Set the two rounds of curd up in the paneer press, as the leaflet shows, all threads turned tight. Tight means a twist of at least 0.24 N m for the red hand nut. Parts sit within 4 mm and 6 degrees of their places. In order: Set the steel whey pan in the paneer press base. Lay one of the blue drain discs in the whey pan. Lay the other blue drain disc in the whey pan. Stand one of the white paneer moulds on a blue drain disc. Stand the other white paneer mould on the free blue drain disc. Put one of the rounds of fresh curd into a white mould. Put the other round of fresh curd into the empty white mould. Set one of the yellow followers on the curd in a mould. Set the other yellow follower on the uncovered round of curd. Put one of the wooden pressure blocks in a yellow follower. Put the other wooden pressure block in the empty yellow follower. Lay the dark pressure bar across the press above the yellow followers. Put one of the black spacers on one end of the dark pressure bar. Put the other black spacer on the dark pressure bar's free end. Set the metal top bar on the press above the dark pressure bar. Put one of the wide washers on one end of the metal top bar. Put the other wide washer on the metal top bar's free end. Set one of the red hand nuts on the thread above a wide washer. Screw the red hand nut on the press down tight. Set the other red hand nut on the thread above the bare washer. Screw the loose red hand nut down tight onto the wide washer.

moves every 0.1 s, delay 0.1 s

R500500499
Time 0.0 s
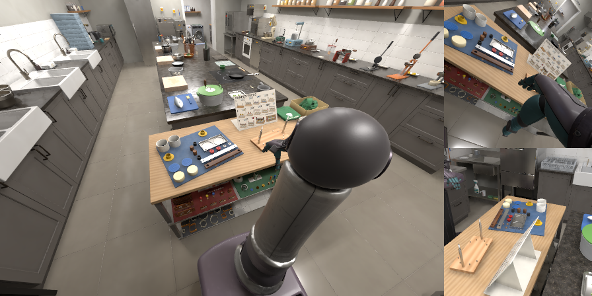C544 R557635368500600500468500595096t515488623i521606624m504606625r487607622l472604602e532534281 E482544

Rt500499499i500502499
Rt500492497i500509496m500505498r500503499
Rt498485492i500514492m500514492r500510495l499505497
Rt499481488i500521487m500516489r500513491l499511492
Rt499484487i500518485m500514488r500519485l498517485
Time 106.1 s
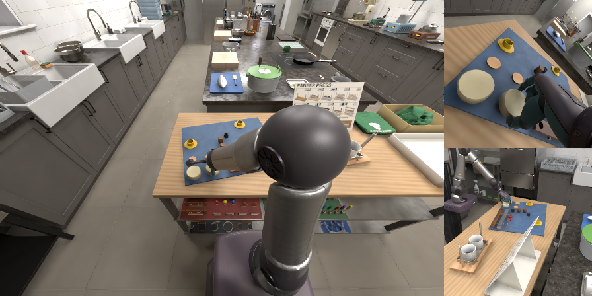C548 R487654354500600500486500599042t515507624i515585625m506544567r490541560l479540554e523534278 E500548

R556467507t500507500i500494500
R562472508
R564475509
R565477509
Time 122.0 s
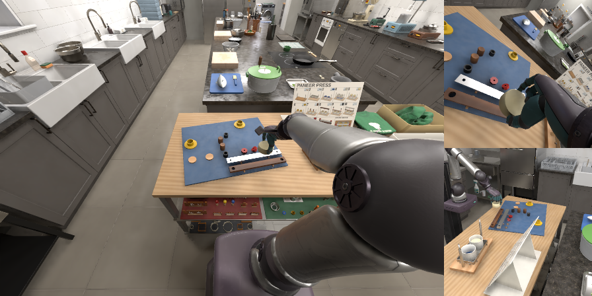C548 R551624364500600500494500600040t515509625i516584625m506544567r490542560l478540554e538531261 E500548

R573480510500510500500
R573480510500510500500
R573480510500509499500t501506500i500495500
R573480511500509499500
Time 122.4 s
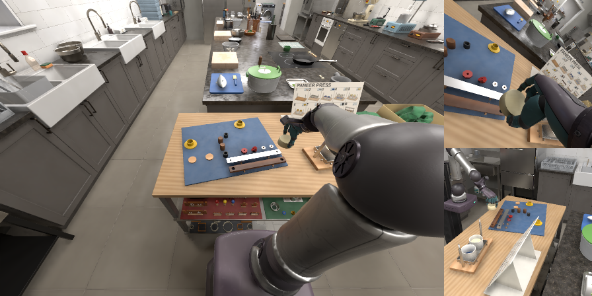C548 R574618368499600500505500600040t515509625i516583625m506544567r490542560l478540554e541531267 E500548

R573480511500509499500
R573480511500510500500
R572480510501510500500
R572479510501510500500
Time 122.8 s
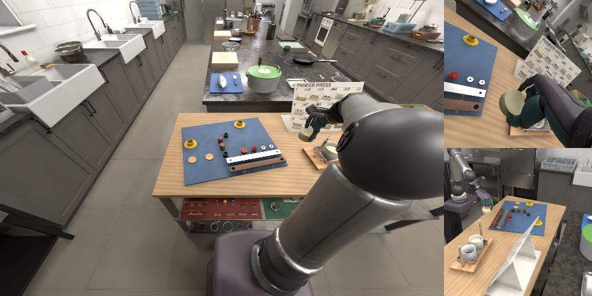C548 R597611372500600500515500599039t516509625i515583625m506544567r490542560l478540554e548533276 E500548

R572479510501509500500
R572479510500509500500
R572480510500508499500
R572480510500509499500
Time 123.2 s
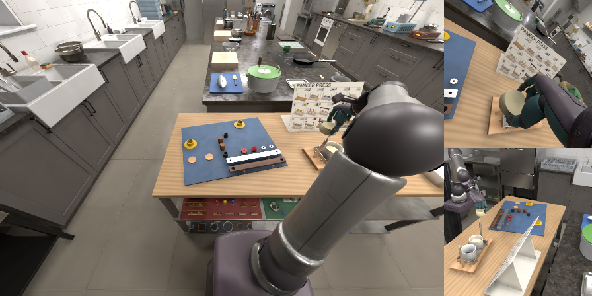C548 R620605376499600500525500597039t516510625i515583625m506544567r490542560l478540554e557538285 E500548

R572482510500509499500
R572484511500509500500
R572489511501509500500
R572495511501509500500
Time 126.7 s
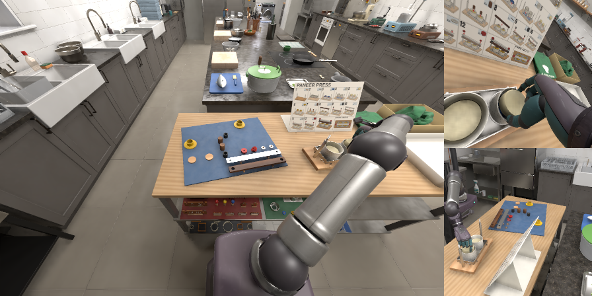C548 R670640383500600500549500587039t515509625i515582626m506544567r490542560l478540554e590569306 E500548

Rt500496500i500503500
Rt500495500i500505500
Rt500492500i500510500m500500503r500500502l500500502
Rm500500505
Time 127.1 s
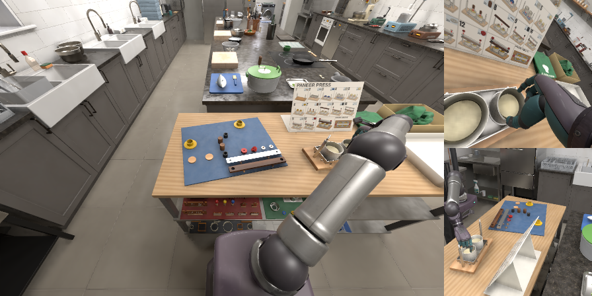C548 R670640383500600500549500587044t515506625i515586626m506544567r490542560l478540554e590569306 E500548

Rm500500506
Rm500500504r500500502l500500502
hold
Rm500500501r500500502l500500502
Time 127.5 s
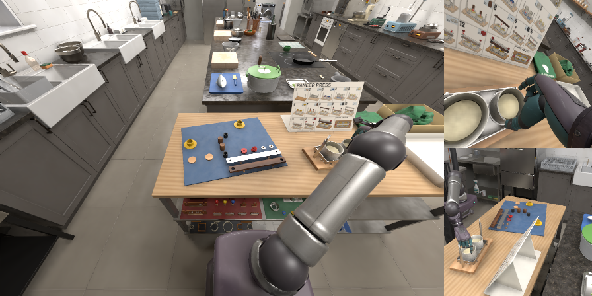C548 R670640383500600500549500587054t515500625i515594626m506544573r490542563l478540557e590569306 E500548

Rm500500501r500500502
hold
Rr500499501l501499501
Rr500499501
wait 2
R499497499
R499494499
R499492499
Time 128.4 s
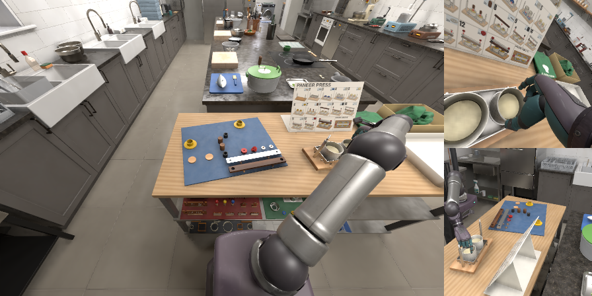C548 R670640383500600500549500587054t515500625i515594626m506544574r490541566l479539559e590569306 E500548

R499491499
hold
hold
hold
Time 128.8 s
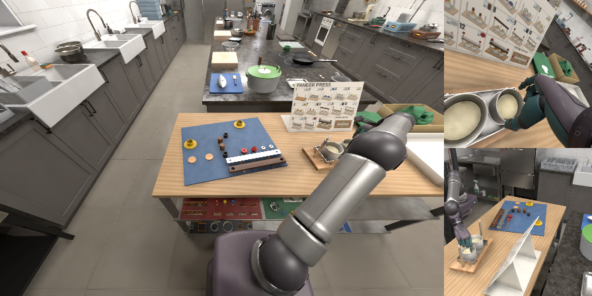C548 R670638383500600500549500587054t515500625i515594626m506544574r490541566l479539559e590569306 E500548

hold
Rt500499500
Rt500498500i501502500m500500504
Rt500495500i504506500m499503522
Rt500492499i506510499m499525542
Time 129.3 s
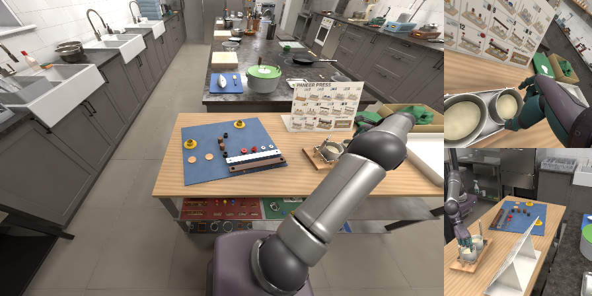C548 R670638383500600500549500587056t515498625i516595626m506543577r490541566l479539559e590569306 E500548

Rt501491498i507509498m500549542
Ri505505499m501556525
Rm501535507
Rm501517500
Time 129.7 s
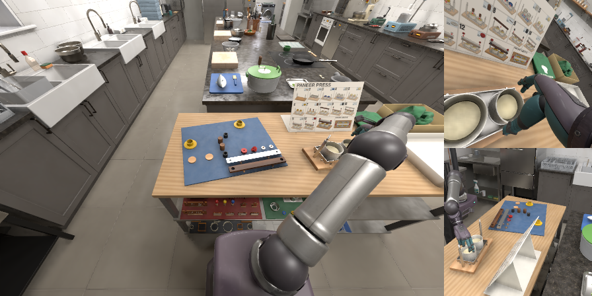C548 R670638383500600500549500587096t515489623i523606624m506596625r490541566l479539559e590569306 E500548

Rt500499500
R499498499m500503500
R499493499
R499486499
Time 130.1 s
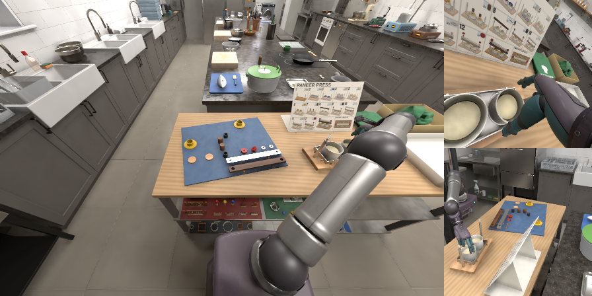C548 R670638383500600500549500587096t515487623i524606624m506606625r490541566l479539559e590569306 E500548

R499472499
R498457499t500507501i500497501m500496500
R496443499500499500500t500517501i500488501m500487500
R491435499t500516501m500487500
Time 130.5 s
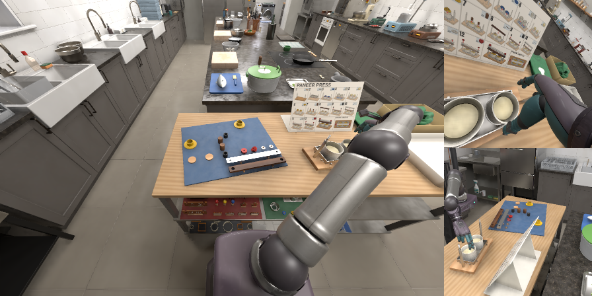C548 R670631384500600500549500587096t515489623i524605625m506605625r490541566l479539559e589567306 E500548

R476439500500496500500t500513500i500489499m500488500
R458449501500494500500i500489499m500488500
R442466503500491500500t500507500i500488500m500488500
R432481504500490500500t500505500i500498500m500499500
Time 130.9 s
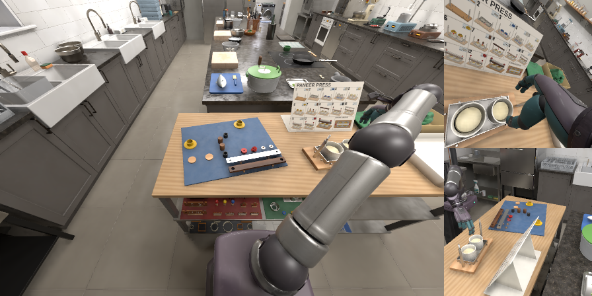C548 R662611384500600500545500589063t515508624i524586625m506586625r490541566l479539559e584562304 E500548

R428495504500490500500t500509500i500499500m500501500r500500498l500500499
R426503505500490500500t499500500i500499500m500499500r500500501l500500501
R425508505500491500500t500502500i500495500m500495500r500500499l501500500
R425511504500491500500t500499500i500499500m500499500r500500501l501500501
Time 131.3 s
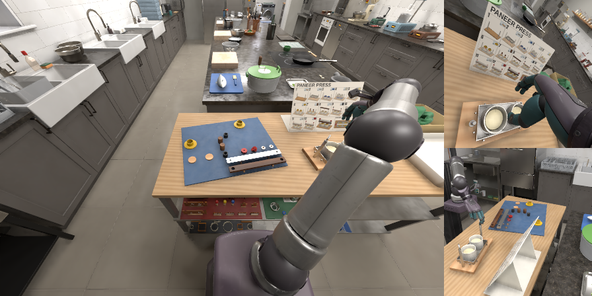C548 R643609386500600501537499593054t515515624i524583625m506584625r490541565l478539559e571549298 E500548

R426512504500490500500t500505500i500498500m500499500r500500499l500500499
R426512504500490500500t500499500m500498500r500500501l500500501
R426512504500490500500t500499500m500498500
R426513505500490500500
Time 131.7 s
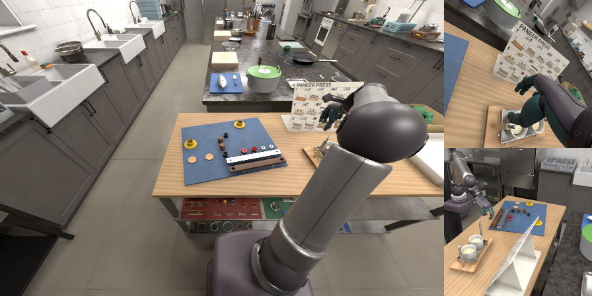C548 R617613387500600501525499597050t515515624i524580625m506580625r490541566l479539560e561542293 E500548

R426513505499489501500
R426513504499489501500
R426512504500489500500
R426512504500489500500l500500499
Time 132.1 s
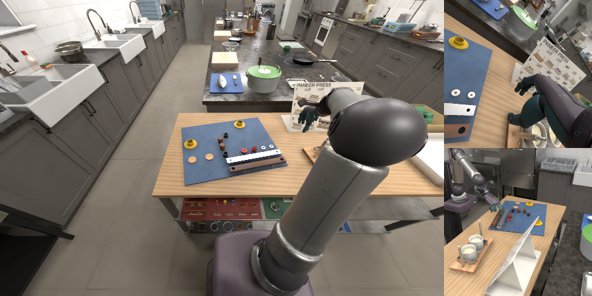C548 R593617389500600500514500599051t515514624i524580625m506580625r490541566l479539560e553538288 E500548

R427512504500489500500
R427512505500489500500
R427513505500489500500
R426512505500489500500
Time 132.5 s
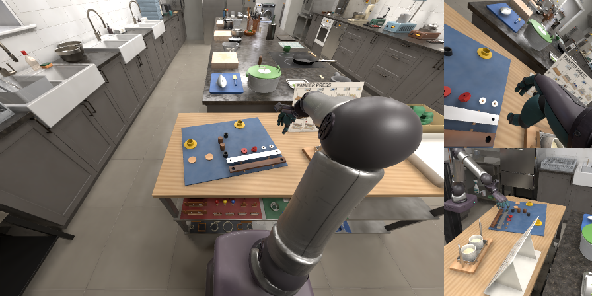C548 R570621391500600500502500600051t515514624i524580625m506580625r490541566l478539559e547536286 E500548

R427512505500489500500
R427512504500489501500
R427513504500489501500
R427513504500489501500
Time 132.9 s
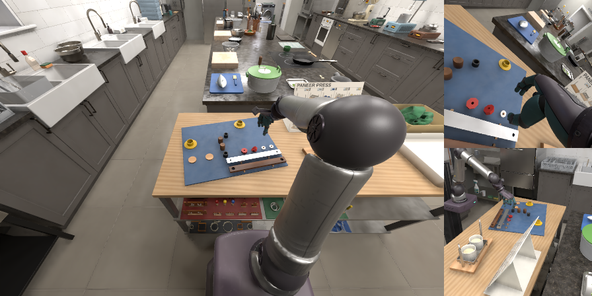C548 R547625393500600500490500599051t515514624i524580625m506580625r490541566l478539559e543536286 E500548

R427513504500489500500
R427512505500489500500
R427512505500490500500
R427512505500490500500
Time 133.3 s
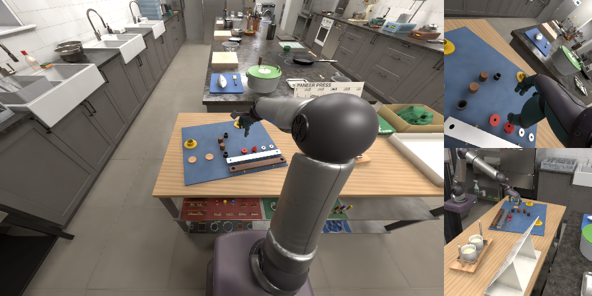C548 R526629394500600500479500598051t515514624i524580625m506580625r490541566l478539559e538537289 E500548

R427512504501490500500
R427513504501490500500
R427512504501490501500
R427512504500491501500
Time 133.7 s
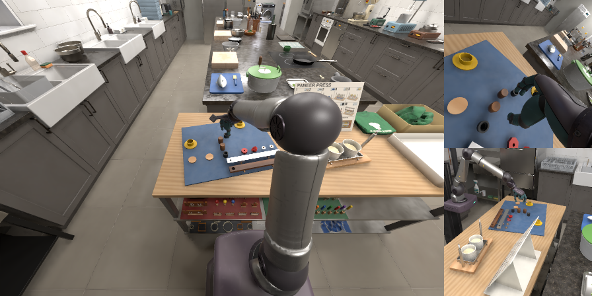C548 R500634396501600500467500595051t515514624i524580625m506580625r490541566l478539559e531539295 E500548

R428512505500491501500
R428512505500491500500
R428513504500492500500
R428514504501492500500
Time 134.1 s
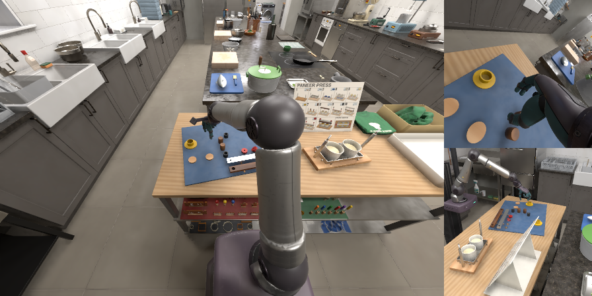C548 R477638398500600500458500591051t515514624i524580625m506580625r490541566l478539559e522544301 E500548

R433518504501493500500
R440522503501493501500
R455523502
R472521501500496501500
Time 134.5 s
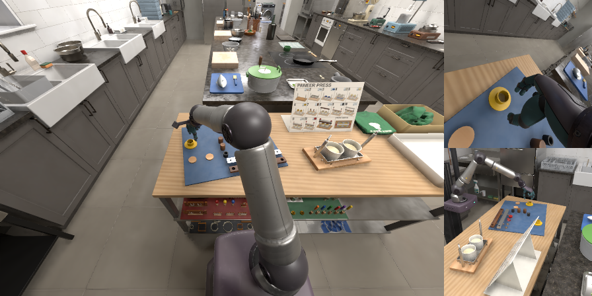C548 R458643399501600500452500588051t515514624i524580625m506580625r490541566l478539559e511551307 E500548

R487514500
R495508499
hold
hold
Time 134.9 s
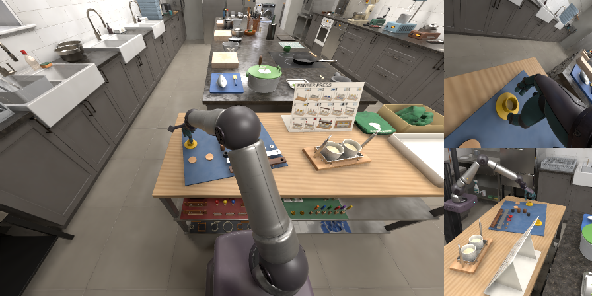C548 R451649400500600500449500586051t515514624i524580625m506580625r490541566l478539559e508555310 E500548

hold
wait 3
R503499499
hold
hold
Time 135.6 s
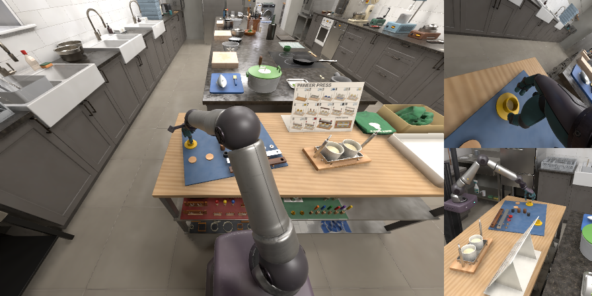C548 R451649400500600500449500586051t515514624i524580625m506580625r490541566l478539559e507555311 E500548

hold
R502502501
R502506502
R502513503501501500500
R501518502t500505500i500495500m500495500
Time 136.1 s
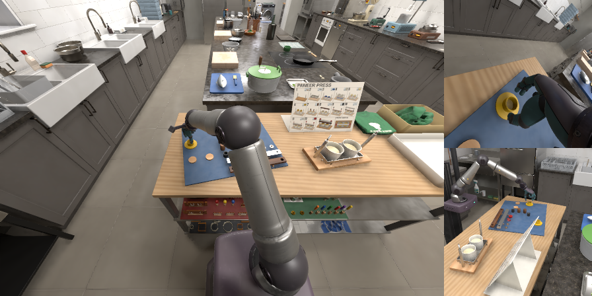C548 R451650400500600500449500586051t515514624i524580625m506580625r490541566l478539559e508555311 E500548

R501518501
R501515500i500495500m500495500
Rt500504500i500495500m500495500
R501505499m500495500
